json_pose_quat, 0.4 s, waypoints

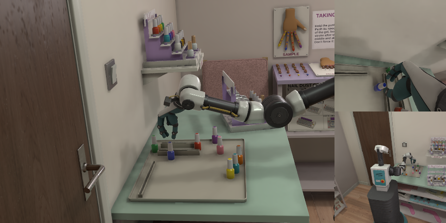R 727 -307 106, 0 0 -100, 74 -68 0, 23, tips 15 28 124, 24 66 125, 7 66 125, -10 40 66, -21 39 59. Base. Camera 708 1192 691, 1 -95 -31, -100 1 -8
{"arm": {"position": [0.727, -0.307, 0.106], "rotation": [0.001, -0.915, -0.403, 0.001], "gripper": 0.023, "thumb": [0.015, 0.028, 0.124], "index": [0.024, 0.066, 0.125], "middle": [0.007, 0.066, 0.125], "ring": [-0.010, 0.040, 0.066], "little": [-0.021, 0.039, 0.059]}, "base": [0.000, 0.000, 0.000]}

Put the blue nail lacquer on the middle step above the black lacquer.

{"arm": {"position": [0.728, -0.307, 0.097], "rotation": [0.000, -0.915, -0.403, -0.001], "gripper": 0.022}}
